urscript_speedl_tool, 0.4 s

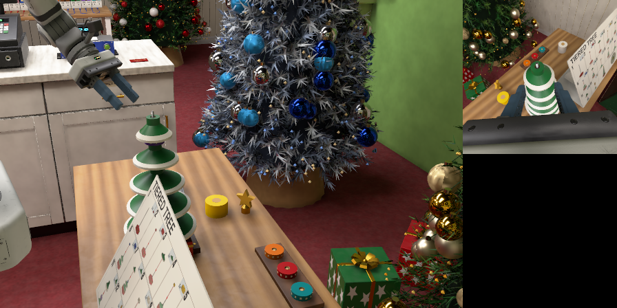R -236 329 1016, 69 65 -34, -45 1 -89, 48. Camera 1429, 0 41 91, 100 0 0

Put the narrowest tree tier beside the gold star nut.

speedl(in_tool([0.043, -0.002, 0.143, 0.00, 0.00, 0.00]), a=5)
rq_move(145)
